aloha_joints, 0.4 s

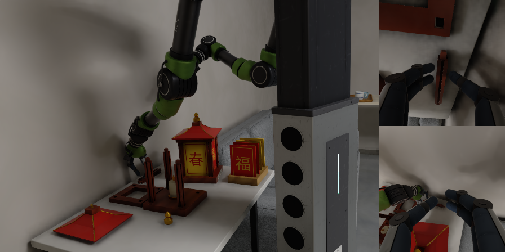R joints 0 14 105 64 -106 53, 600 -48 1216, 54 54 -64, 71 -71 0, 13, tips 0 -16 145, 12 14 146, -12 14 146. L joints -7 18 47 -24 -27 -129, 610 154 841, 8 -19 -98, 92 39 0, 24, tips 0 20 144, 12 -21 146, -12 -21 146. Torso joints 841. Base. Camera -578 819 1299, 77 -61 -19, -64 -77 -8
[-0.116, 0.318, 0.821, -0.411, -0.471, -2.245, 0.19, 0.000, 0.020, 0.144, 0.012, -0.021, 0.146, -0.012, -0.021, 0.146, -0.005, 0.244, 1.832, 1.126, -1.842, 0.927, 0.10, 0.000, -0.016, 0.145, 0.012, 0.014, 0.146, -0.012, 0.014, 0.146, 0.841, 0.000, 0.000, 0.000]

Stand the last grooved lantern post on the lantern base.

[-0.118, 0.391, 0.623, -0.545, -0.359, -2.099, 0.21, 0.000, 0.022, 0.145, 0.012, -0.022, 0.147, -0.012, -0.022, 0.147, -0.005, 0.244, 1.833, 1.126, -1.842, 0.927, 0.10, 0.000, -0.016, 0.145, 0.012, 0.015, 0.147, -0.012, 0.015, 0.147, 0.841, 0.000, 0.000, 0.000]
